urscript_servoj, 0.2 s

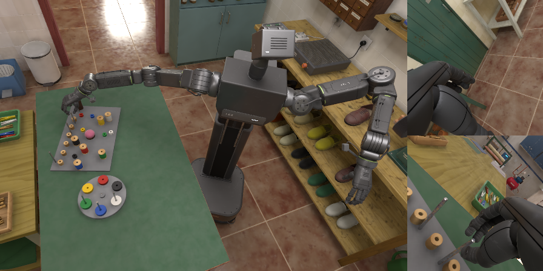R joints -44 51 65 56 75 -39 -20, 143 -839 96, 12 -16 -98, 58 -79 20, 13, tips 13 26 105, 20 53 105, 6 52 105, -8 34 55, -18 33 50. L joints 32 122 -31 126 101 -43 23, 392 410 334, 0 0 -100, -100 0 0, 81, tips 13 10 103, 18 -89 104, 3 -90 105, -11 -90 102, -24 -88 86. Torso joints 816. Base. Camera 920 -145 1156, -61 -1 -79, -18 98 12
servoj([-0.7738, 0.8968, 1.1407, 0.9725, 1.3111, -0.6761, -0.3442]) # right
rq_move(213) # right
set_thumb([0.013, 0.026, 0.105]) # right
set_index([0.020, 0.053, 0.105]) # right
set_middle([0.006, 0.052, 0.105]) # right
set_ring([-0.008, 0.034, 0.055]) # right
set_little([-0.018, 0.033, 0.050]) # right
servoj([0.5534, 2.1340, -0.5433, 2.1980, 1.7608, -0.7558, 0.4091]) # left
rq_move(0) # left
set_thumb([0.013, 0.010, 0.103]) # left
set_index([0.018, -0.089, 0.104]) # left
set_middle([0.003, -0.090, 0.105]) # left
set_ring([-0.011, -0.090, 0.102]) # left
set_little([-0.024, -0.088, 0.086]) # left
set_torso([0.816])
set_base([0.000, 0.000, 0.0000])

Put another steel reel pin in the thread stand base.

servoj([-0.7743, 0.8969, 1.1407, 0.9731, 1.3102, -0.6761, -0.3431]) # right
rq_move(235) # right
set_thumb([0.013, 0.031, 0.105]) # right
set_index([0.020, 0.049, 0.105]) # right
set_middle([0.006, 0.049, 0.105]) # right
